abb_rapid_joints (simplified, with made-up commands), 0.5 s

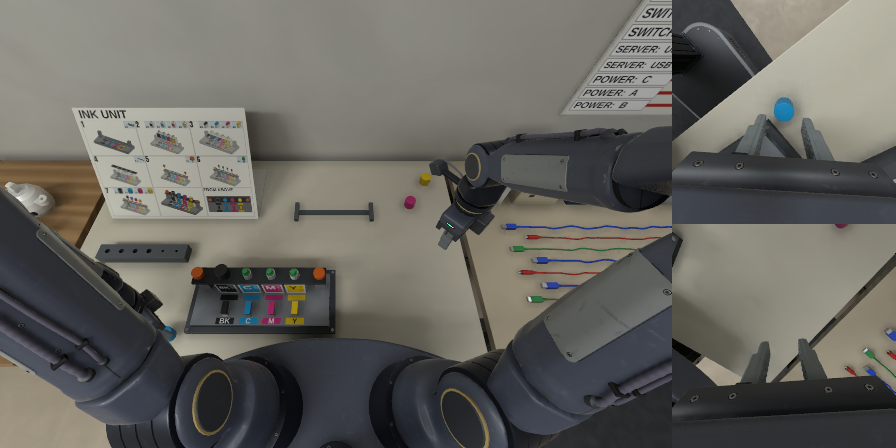R joints -18 16 -22 119 -20 47 -33, 376 -246 973, 0 0 -100, 68 -73 0, 35. L joints 2 22 -52 137 17 14 73, 216 383 863, 0 0 -100, 66 75 0, 44. Torso joints 542. Base. Head 0 57. Camera 42 1 1545, 54 0 -84, 0 -100 0
T_ROB_R: MoveAbsJ [-17.6,16.4,-21.7,118.5,-19.7,46.7,-32.8], v10, fine, tool0;
T_ROB_R: g_MoveTo 35.2;
T_ROB_L: MoveAbsJ [2.2,21.6,-52.1,137.1,17.4,14.1,72.6], v10, fine, tool0;
T_ROB_L: g_MoveTo 44.1;
Set_torso [542.0];
Set_base [0.0,0.0,0.0];
Set_head [-0.1,57.2];

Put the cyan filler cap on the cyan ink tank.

T_ROB_R: MoveAbsJ [-17.6,16.5,-21.7,118.5,-19.7,46.8,-32.8], v10, fine, tool0;
T_ROB_L: MoveAbsJ [9.2,23.4,-46.5,136.8,22.1,11.7,68.1], v60, fine, tool0;
Set_base [0.0,0.1,0.0];
